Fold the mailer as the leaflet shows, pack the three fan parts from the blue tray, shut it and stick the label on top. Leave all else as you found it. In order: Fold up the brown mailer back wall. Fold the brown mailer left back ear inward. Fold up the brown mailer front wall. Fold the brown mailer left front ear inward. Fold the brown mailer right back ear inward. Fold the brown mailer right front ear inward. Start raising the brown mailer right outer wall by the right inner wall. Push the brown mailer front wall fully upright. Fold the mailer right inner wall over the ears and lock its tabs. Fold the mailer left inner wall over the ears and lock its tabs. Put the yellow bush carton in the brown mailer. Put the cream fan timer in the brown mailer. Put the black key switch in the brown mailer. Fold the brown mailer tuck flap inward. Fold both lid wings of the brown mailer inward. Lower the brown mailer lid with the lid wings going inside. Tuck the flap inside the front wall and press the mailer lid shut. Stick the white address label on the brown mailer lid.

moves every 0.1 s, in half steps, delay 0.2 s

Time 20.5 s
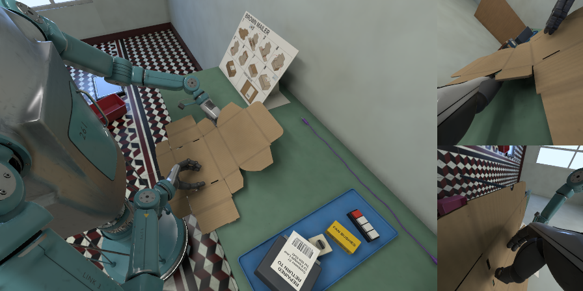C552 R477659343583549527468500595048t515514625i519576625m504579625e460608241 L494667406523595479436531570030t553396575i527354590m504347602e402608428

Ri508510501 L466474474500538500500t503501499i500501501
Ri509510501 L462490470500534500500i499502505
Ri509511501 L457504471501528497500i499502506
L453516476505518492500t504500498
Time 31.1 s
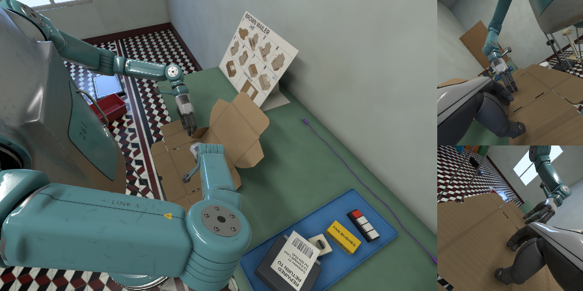C552 R480660356509599506456498590051t515514624i521580625m504579625e494578270 L463654396497591459448534578050t515486625i521420626m504421626e386605438

L501502504498500504500
hold
Rt499505501
Ri500499501
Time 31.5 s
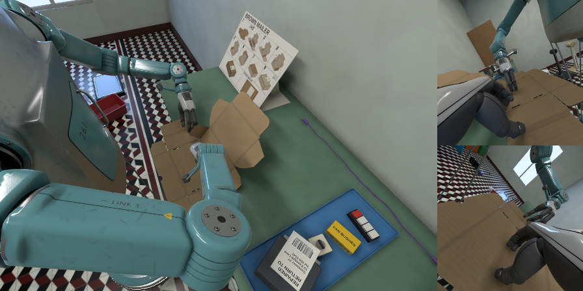C552 R480660356509599506456498590051t515514624i521580625m504579625e494578270 L462654397492589455446534577050t515486625i521420626m504421626e387605438

hold
R497516499501500502500 L502500503 B499498502
R498518501501502502500 L504500507500502500500 B498495505
R498518504 L508500509500504500500 B498491508
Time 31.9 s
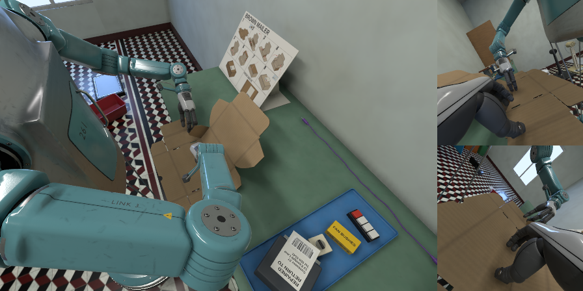C552 R480660356509599506456499590050t515514625i521579626m504579625e494577270 L462654397493589455446534577050t515486625i521420626m504421626e387605438

R499518506501504502500 L509502511500504500500 B497489510
R500518507501504502500i500501499 L511502514501504502500 B497488511
R500518507501504502500 L510500515500504500500 B496488511
R500518507501504502500t499505499 L510500512500504500500 B497489511
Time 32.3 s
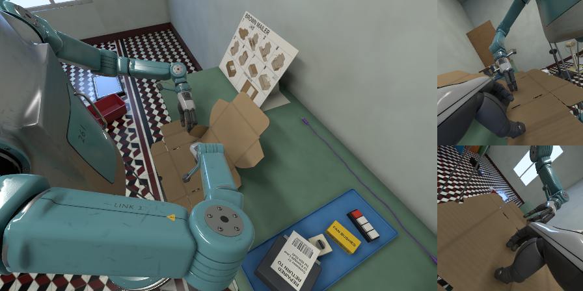C552 R480660356509599506456499590050t515514625i521579626m504579625e496578270 L462654397493589455446534577050t515486625i521420626m504421626e388605433

R499518506 L507502510500504500500 B497491509
R498516504503502501500t499505499 L505502508 B498493506
hold
hold
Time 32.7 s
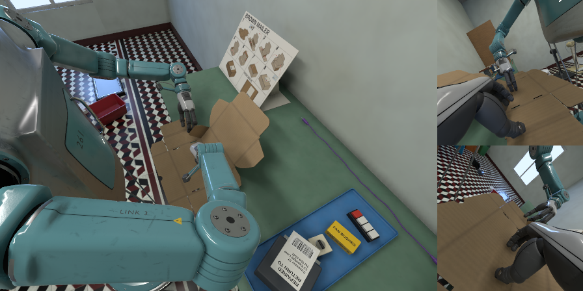C552 R480660356509599506456499590050t515514624i521579625m504579625e498579270 L462654397493589455446534577050t515486625i521420626m504421626e388604429

Ri501499501 L501502502
hold
R498516497
hold
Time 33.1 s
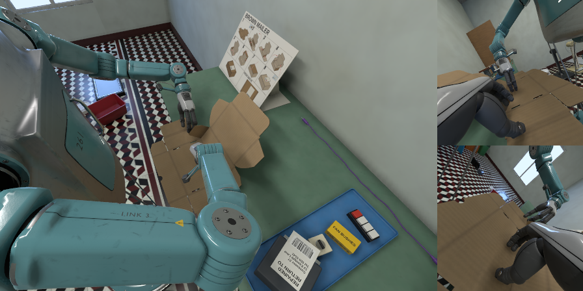C552 R480660356509599506456498590050t515514624i521579625m504579625e498579270 L462654397493589455446534577050t515486625i521420626m504421626e388604429

Rt500504500i500501500
hold
Rt500503501
hold
Ri501501500
